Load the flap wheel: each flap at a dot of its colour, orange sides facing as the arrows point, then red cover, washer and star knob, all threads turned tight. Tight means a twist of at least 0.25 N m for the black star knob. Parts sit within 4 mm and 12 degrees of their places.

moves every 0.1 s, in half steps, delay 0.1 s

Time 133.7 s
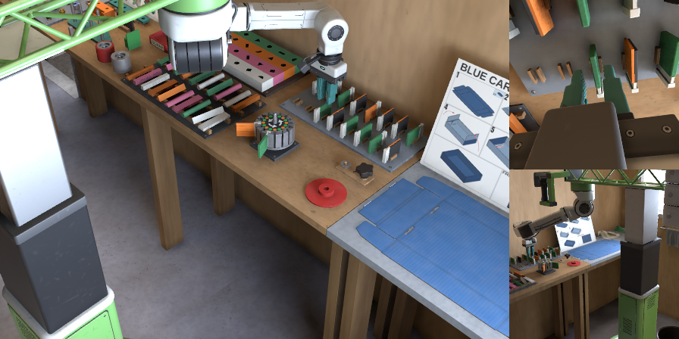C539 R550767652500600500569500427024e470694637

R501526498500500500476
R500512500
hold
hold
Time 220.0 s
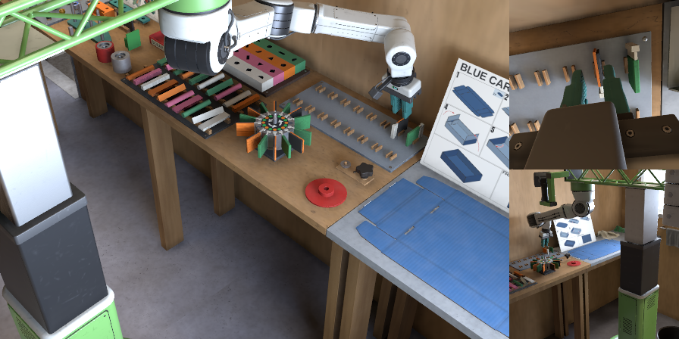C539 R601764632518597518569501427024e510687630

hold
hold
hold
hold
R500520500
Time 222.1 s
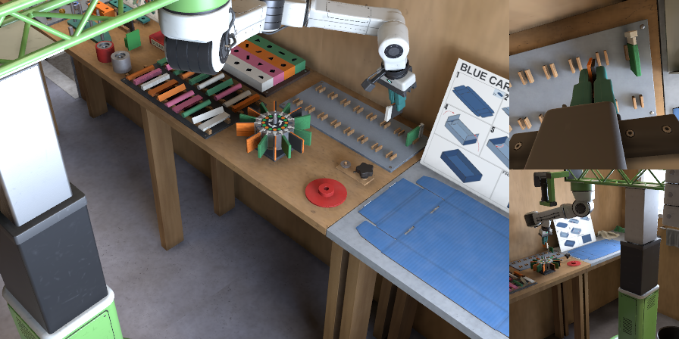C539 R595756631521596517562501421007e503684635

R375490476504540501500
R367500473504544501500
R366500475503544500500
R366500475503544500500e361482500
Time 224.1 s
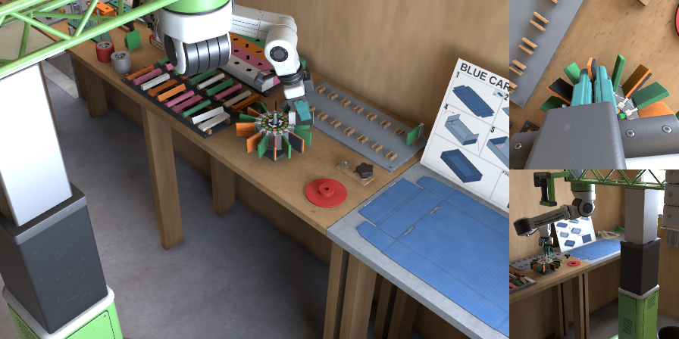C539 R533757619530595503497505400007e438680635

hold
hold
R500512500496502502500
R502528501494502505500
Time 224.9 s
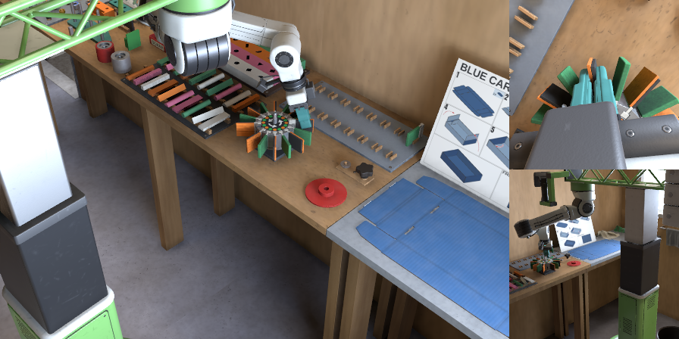C539 R534764619526597499497500400007e441683635

R500512500
hold
hold
hold
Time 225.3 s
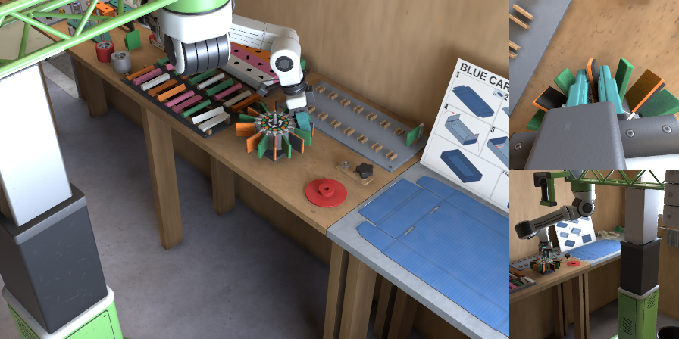C539 R534767619526597499497500400018e441685635

hold
R500496500
R500484500
R500468500
R508458499500498500500
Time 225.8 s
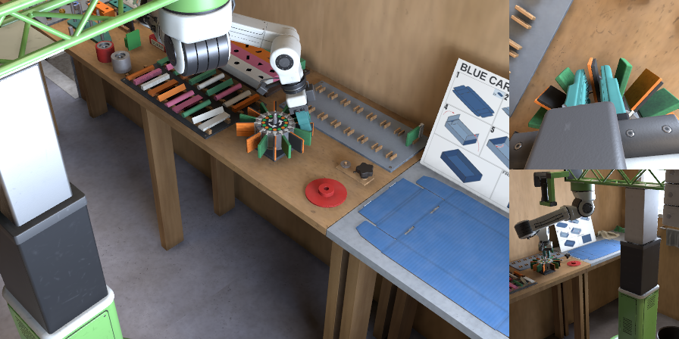C539 R534765619526597499497500400018e441685635

R521456498500494500506e520474514
R544472499500486500500
R566488500501480498500
R593498499501472496500
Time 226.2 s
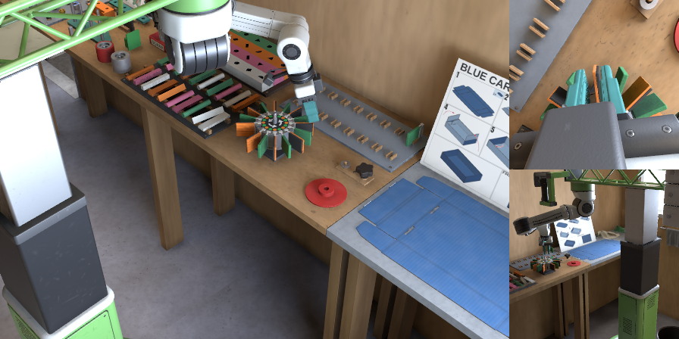C539 R540757619526597501504500400019e445680637

R610500499501466496500
R623500498501462496500
R628500499501462496500e626520498
R628498499502462494500e629514490
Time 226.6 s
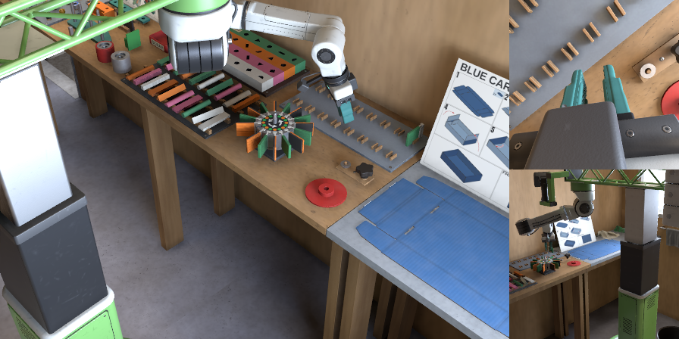C539 R564757619528596508528500404024e466687639

R625498500503460495500e629512480
R624502501503460495500e626512471
R619508500503464495500e621508463
R603524499502468497500
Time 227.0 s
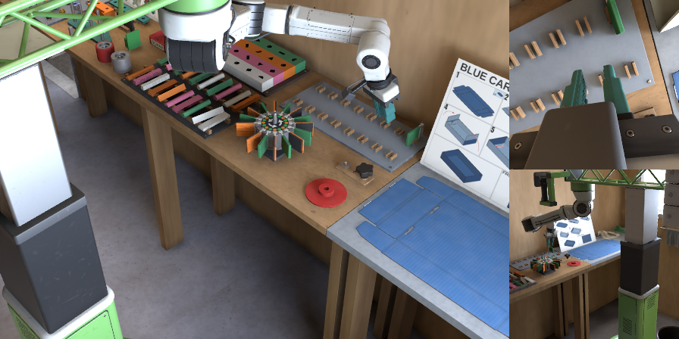C539 R590758619527595517554500416024e493690636

R583534500502474497500
R558534501502482497500
R535526502502490497500
R515512503
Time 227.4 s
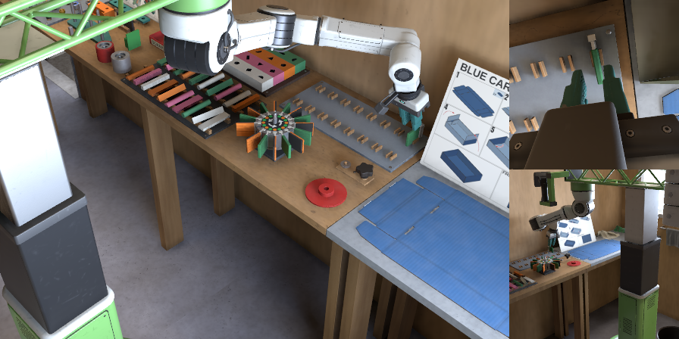C539 R606764619525594522567500426024e512693627

R504504501
hold
hold
R500522500
R500540500
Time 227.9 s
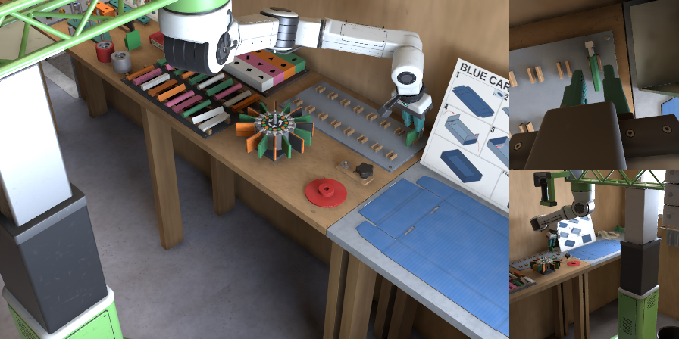C539 R607765620525594523568500427024e514694626

R498542499
R500526500500498500476
R500512500e504500498
R500502500
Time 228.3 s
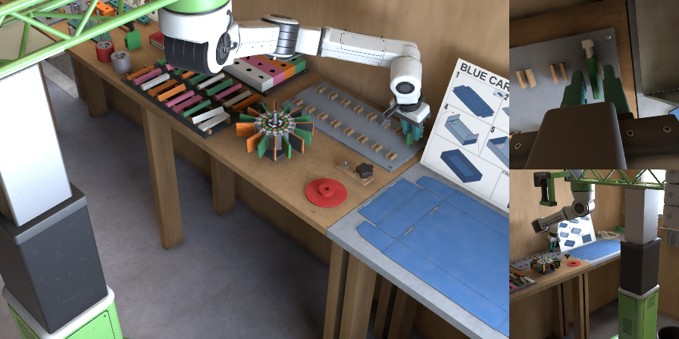C539 R607773619525594523568500427024e514698624

hold
hold
hold
R498498499
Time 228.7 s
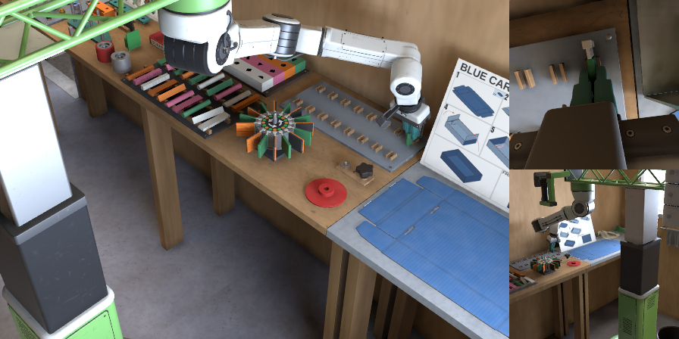C539 R607773620525594523569500427007e514697624

R498484499
R497462500
R483432500500502500500
R467408499500504500500e466456538
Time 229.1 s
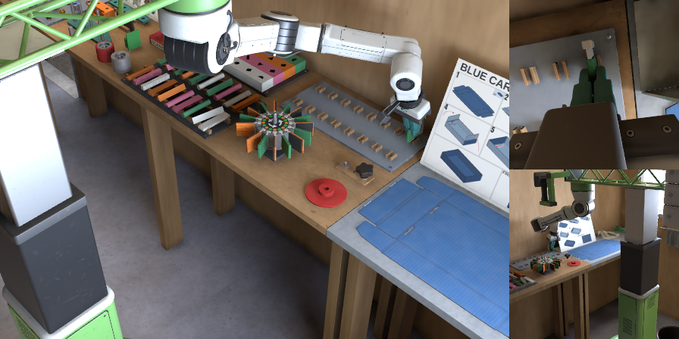C539 R607768619525594523568500427007e514696625

R441396498500506500500e445448547
R416396495497508500500e424450549
R391410495496510502500e403460547
R377430494496512502500e388470541
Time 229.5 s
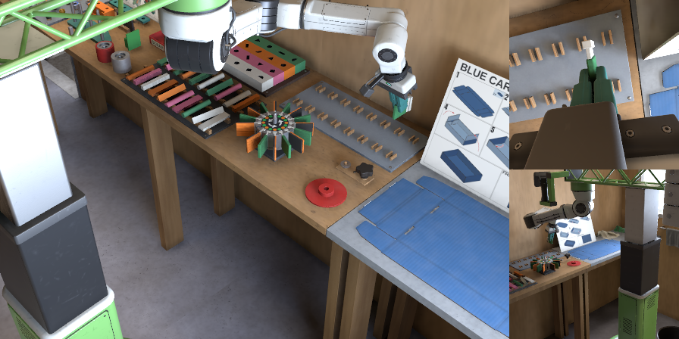C539 R593747619527594521565499424007e502686634

R371462493496514502500e379484530
R368486493496514502500e373494518
R368498493496514502500e368498508
R368500493497512500500e363498497
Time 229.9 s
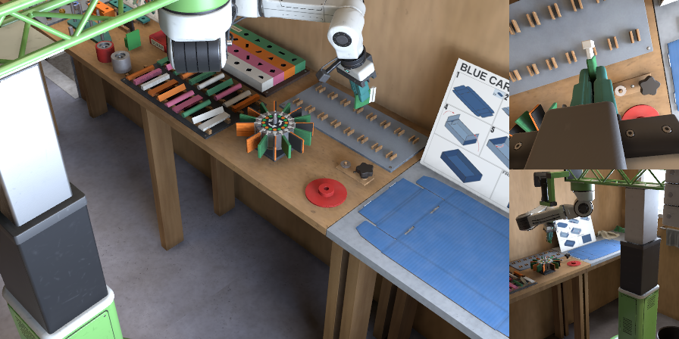C539 R566740617528595517557498418007e477682640

R368500493497512500500e358494486
R369500491498514503500
R368500493498514503500
R368502493496514502500
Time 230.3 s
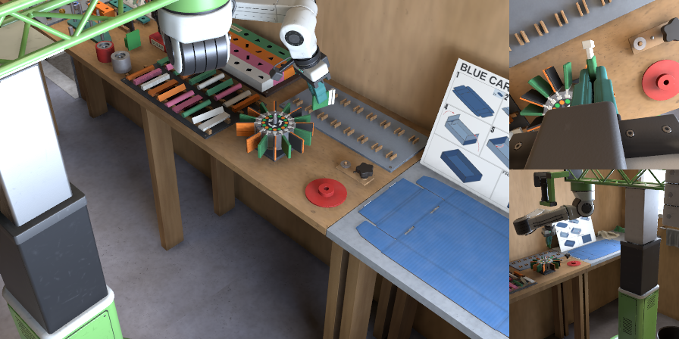C539 R539740616529595513549497413007e448681638

R366502492496512502500e347472432
R371504493496512502500e354462420
R379514491496512502500
R391528495496512502500
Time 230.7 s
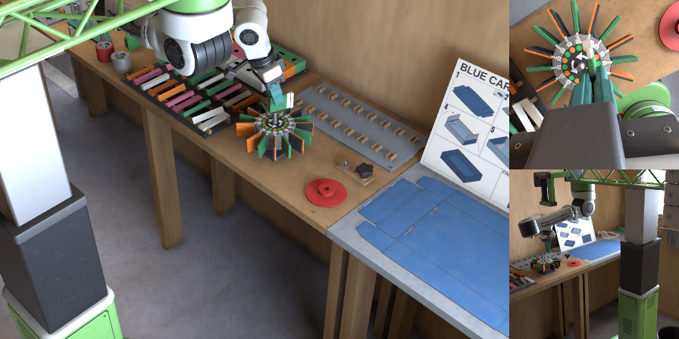C539 R511741614529595508541495409007e416676624

R415544496499508502500
R439554496499506502500
R465546498
R484532499
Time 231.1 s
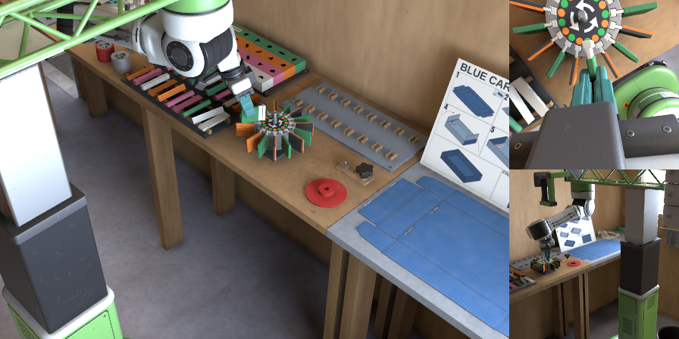C539 R495750613529596505536494407007e398674606

R496522499500500500500
R500518500
R502510504
R503504507
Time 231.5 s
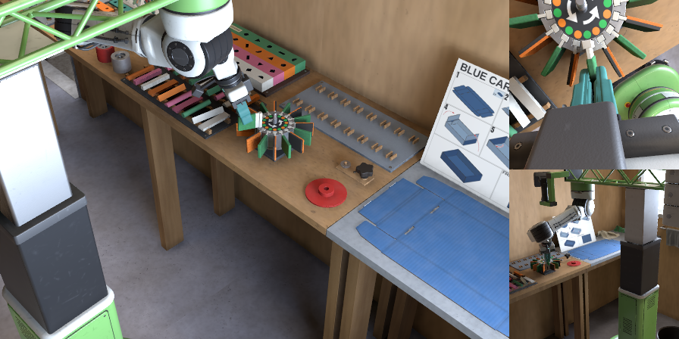C539 R494755613529596505535494407007e397677604

R503502510
R503502507
R502506504504500498500
R501510498507500497500
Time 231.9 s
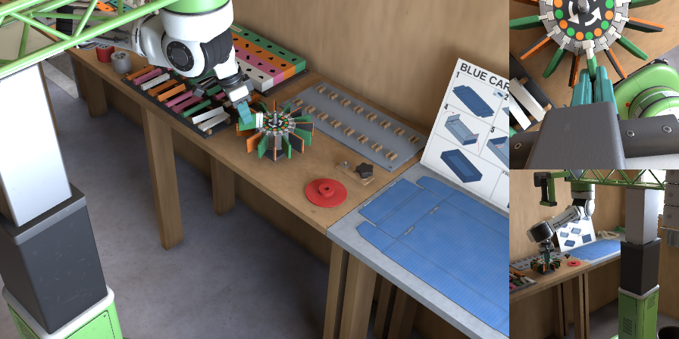C539 R494755614528596504535493407007e398677605

R500510497
R501504498503498500500
hold
hold
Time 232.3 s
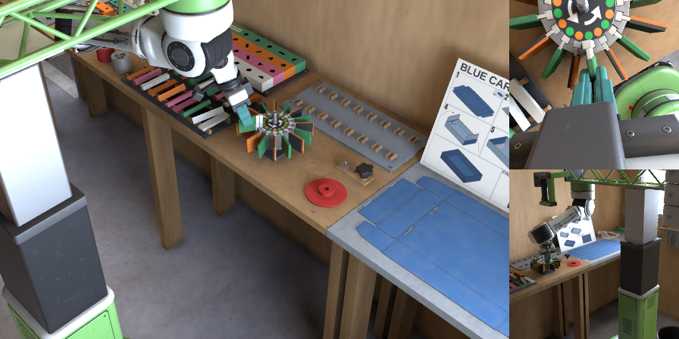C539 R494757613529595507536496407007e397679603

hold
Re503484510
Re510458527
Re520442538
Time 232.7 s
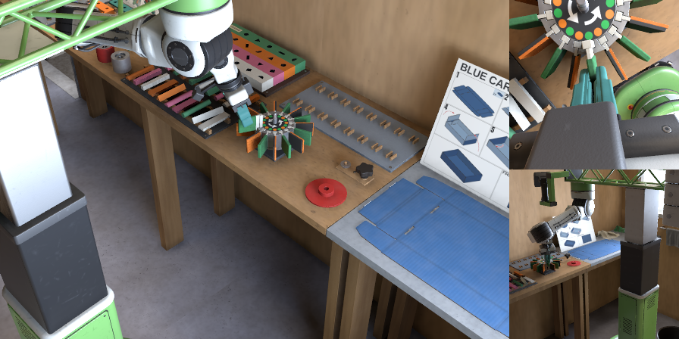C539 R494757613529595507536496407007e398677604

Re523438540
Re529440539
Re521454529
hold
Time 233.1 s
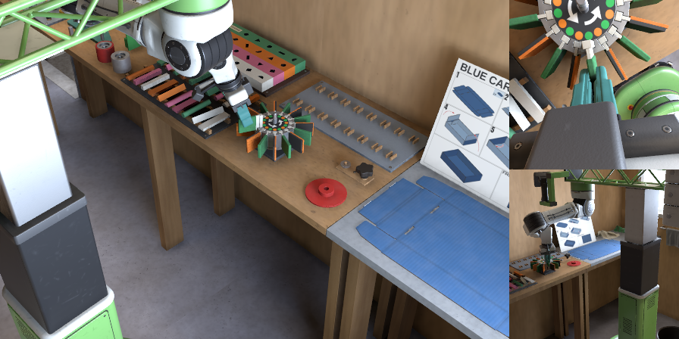C539 R494757613529595507536496407007e402665612

hold
hold
R500514500505500496500
R500528497509500494500
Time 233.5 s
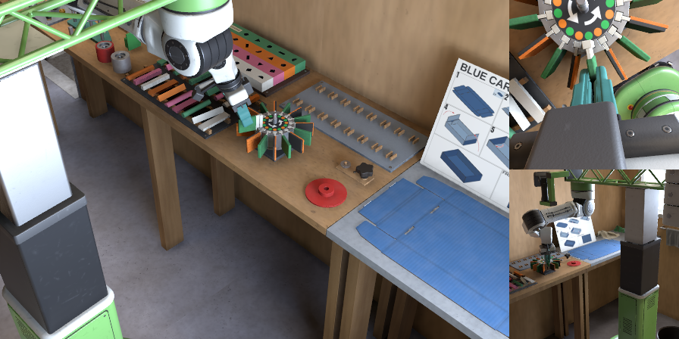C539 R494757613529595507535496407007e403662614

R500536497508500496500
R501538498504500498500
R500532500503500500500
R500524500502500501511
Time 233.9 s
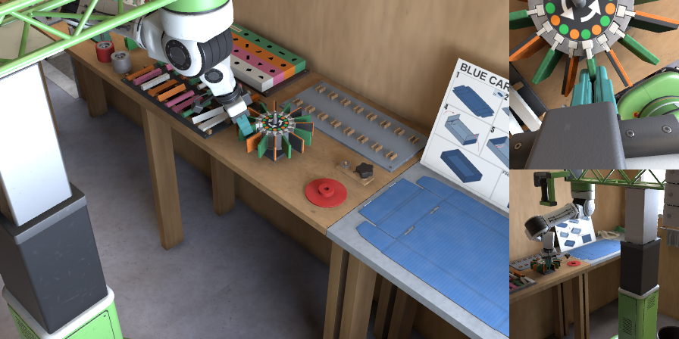C539 R494764613532594512535500406007e401670611

hold
hold
hold
R500498500
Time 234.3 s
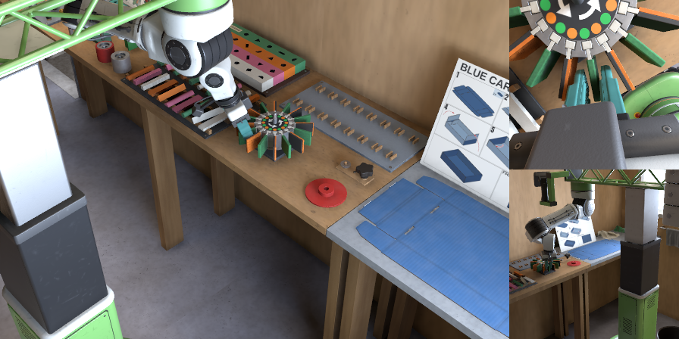C539 R494767613532594512535500406018e402673611

R500482500
R501462498
R511446495499498502500
R526442491498492503538
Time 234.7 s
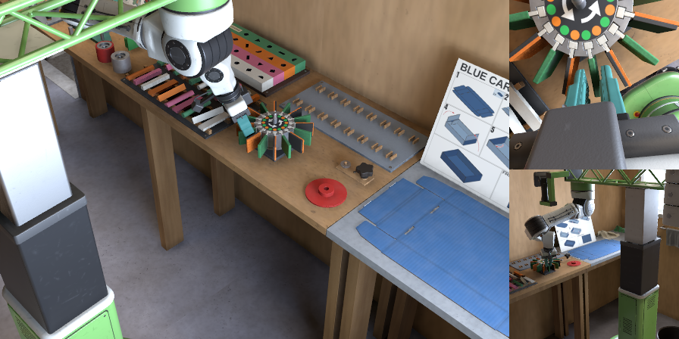C539 R494761613532594512536500407018e401670611

R554460482497486508500e552524551
R578482469495478511500e595566574
R600496455494472513500e638596585
R610502440491466516500e674608580
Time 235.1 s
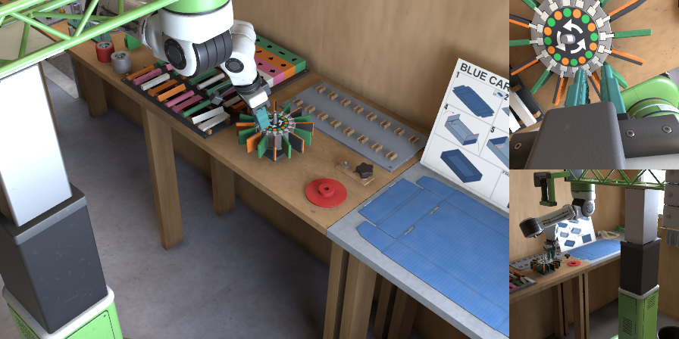C539 R507754608524596513547500412021e412674621

R610510426489462516500e692610557
R603520416489462516500e690606525
R591538408487462515500e673604494
R582558404488462514500e647602468
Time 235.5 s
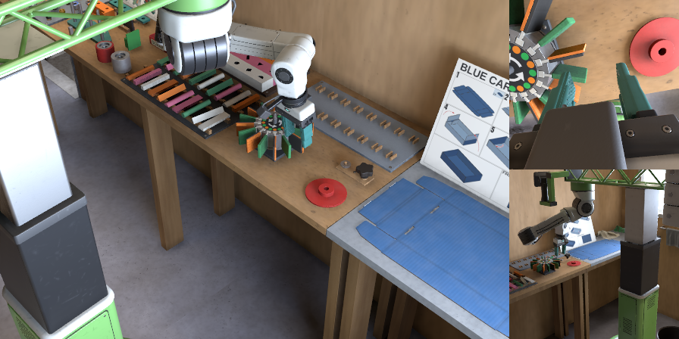C539 R529757592510599509569500427056e450697633

R567568408488468511500e609590452
R550566418490474508500e576574448
R531552441492482504500e543550459
R518534464495490504500
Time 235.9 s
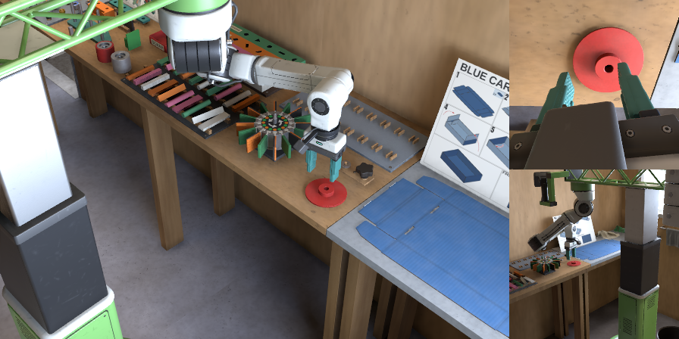C539 R542771574501600502583501444056e475716624

R509514484497494500500
hold
hold
hold
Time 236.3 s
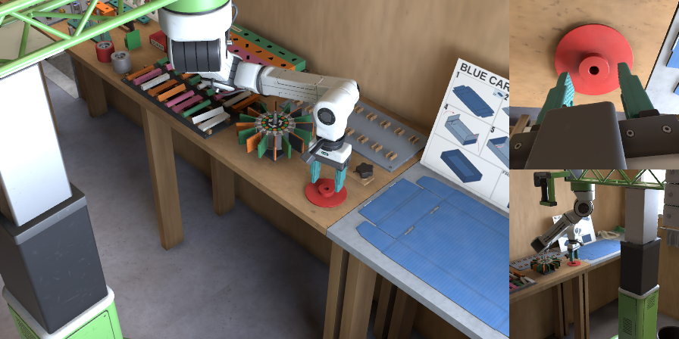C539 R544774571500600500585500447056e478720621

R499518502
R499534502
R500532500
R501520498500500500460
